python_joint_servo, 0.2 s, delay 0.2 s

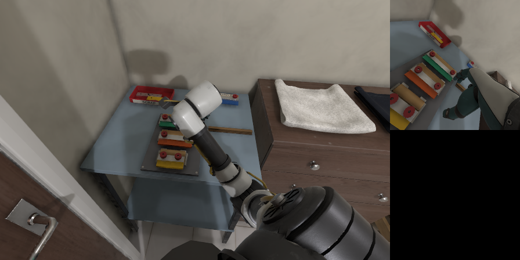R joints 17 24 125 1 -110 39, 433 -368 143, 0 0 -100, 79 -61 0, 80, tips 15 -1 125, 24 94 125, 7 94 126, -10 40 66, -22 39 60. Torso joints 358. Base. Head -39 44. Camera 69 -56 611, 53 -45 -72, -63 -77 2
arm.servo_j([0.293, 0.420, 2.184, 0.025, -1.927, 0.674])
arm.gripper.move(0.080)
arm.move_thumb(0.015, -0.001, 0.125)
arm.move_index(0.024, 0.094, 0.125)
arm.move_middle(0.007, 0.094, 0.126)
arm.move_ring(-0.010, 0.040, 0.066)
arm.move_little(-0.022, 0.039, 0.060)
torso.move(0.358)
base.move(0.000, 0.000, 0.000)
head.move(-0.688, 0.771)

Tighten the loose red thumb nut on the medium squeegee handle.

arm.servo_j([0.158, 0.825, 2.365, 0.487, -1.826, 0.878])
arm.move_thumb(0.015, -0.001, 0.124)
arm.move_ring(-0.010, 0.040, 0.065)
arm.move_little(-0.021, 0.039, 0.059)
head.move(-0.686, 0.772)
